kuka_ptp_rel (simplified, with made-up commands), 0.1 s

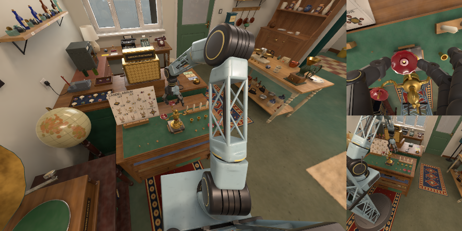R joints 9 38 24 96 -19 51 117, 751 100 232, -1 1 -100, -8 -100 0, 52, tips 0 -39 176, 30 95 177, 0 36 178, -30 94 176. Torso joints 536. Base. Head -8 49. Camera 17 193 909, 65 -9 -75, -14 -99 0

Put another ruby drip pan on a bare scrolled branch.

PTP_REL {A1 -0.03, A2 0.17, A3 -0.12, A4 0.10, A5 -0.06, A6 -0.28, A7 0.00}
GRIP(36.8)
